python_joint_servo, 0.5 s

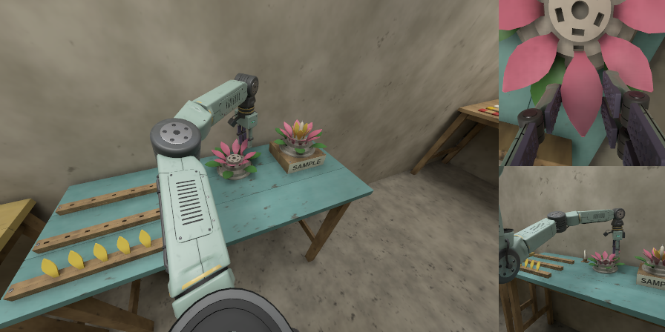R joints -15 110 97 59 72 91 -161, 868 -160 938, 7 0 -100, 88 48 6, 37. Torso joints 610. Base. Camera 238 -20 1348, 74 -18 -65, -24 -97 0
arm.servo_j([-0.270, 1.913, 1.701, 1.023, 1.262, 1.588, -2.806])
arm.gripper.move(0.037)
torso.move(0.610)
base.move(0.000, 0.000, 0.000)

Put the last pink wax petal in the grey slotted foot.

arm.servo_j([-0.265, 1.908, 1.715, 1.030, 1.270, 1.588, -2.822])
arm.gripper.move(0.035)
